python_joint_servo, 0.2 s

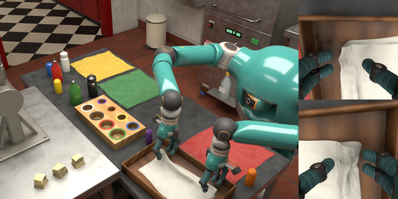R joints 123 50 -84 80 -83 84 56, 607 -96 44, 9 0 -100, -100 -1 -9, 40, tips 0 -29 146, 12 28 147, -12 28 147. L joints 123 54 -85 85 -82 83 58, 593 115 44, 9 -1 -100, 100 0 9, 42, tips 0 29 146, 12 -30 146, -12 -29 146. Torso joints 364. Base. Camera 1233 515 902, -55 -61 -57, -75 66 0
right.servo_j([2.150, 0.865, -1.470, 1.388, -1.442, 1.466, 0.981])
right.gripper.move(0.040)
right.move_thumb(0.000, -0.029, 0.146)
right.move_index(0.012, 0.028, 0.147)
right.move_middle(-0.012, 0.028, 0.147)
left.servo_j([2.155, 0.947, -1.492, 1.492, -1.425, 1.443, 1.011])
left.gripper.move(0.042)
left.move_thumb(0.000, 0.029, 0.146)
left.move_index(0.012, -0.030, 0.146)
left.move_middle(-0.012, -0.029, 0.146)
torso.move(0.364)
base.move(0.000, 0.000, 0.000)

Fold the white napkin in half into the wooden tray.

right.servo_j([2.162, 0.860, -1.462, 1.367, -1.414, 1.499, 0.966])
left.servo_j([2.167, 0.949, -1.483, 1.486, -1.405, 1.467, 1.006])
left.gripper.move(0.044)
left.move_index(0.012, -0.029, 0.147)
left.move_middle(-0.012, -0.032, 0.146)
